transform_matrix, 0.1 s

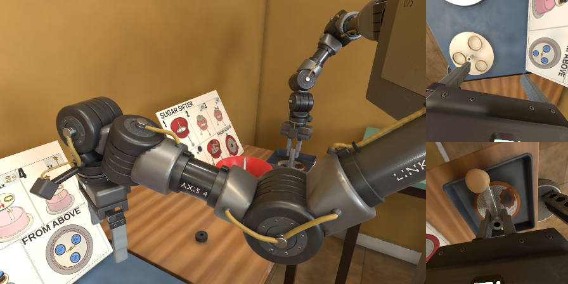R 227 -535 59, 2 5 -100, -91 41 0, 22. L 633 170 177, 0 0 -100, 73 -68 0, 110. Base. Camera 391 555 528, 13 -92 -38, -99 -15 2
right matrix: -0.410 -0.912 0.023 0.227 -0.911 0.410 0.050 -0.535 -0.055 0.000 -0.998 0.059; gripper: 0.022
left matrix: 0.684 0.729 -0.002 0.633 0.729 -0.684 0.000 0.170 -0.002 -0.001 -1.000 0.177; gripper: 0.110
base: 0.000 0.000 0.000

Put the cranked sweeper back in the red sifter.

right matrix: -0.410 -0.912 0.024 0.227 -0.911 0.410 0.049 -0.535 -0.055 -0.001 -0.999 0.072; gripper: 0.000
left matrix: 0.684 0.729 -0.002 0.633 0.729 -0.684 -0.001 0.170 -0.002 -0.001 -1.000 0.177
